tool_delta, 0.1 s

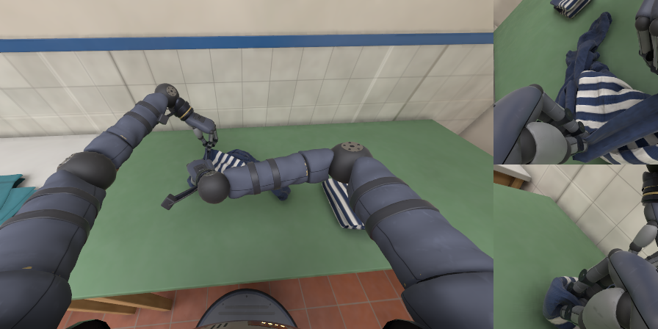R -170 453 359, -17 94 29, -47 -34 81, 0, tips 17 40 125, 23 56 127, 3 53 126, -12 47 122, -27 49 109. L -155 422 510, 1 100 0, -100 1 8, 0, tips 15 -44 125, 22 -52 126, 4 -53 127, -12 -47 122, -27 -49 109. Head 0 46. Camera 522, 0 72 70, 100 0 0

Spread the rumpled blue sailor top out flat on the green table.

R500500500500500500500t502535482i496479491m501489495r500500500l500500500 L494507483500500494501t504466483i496520491m501512494r500500500l500500500
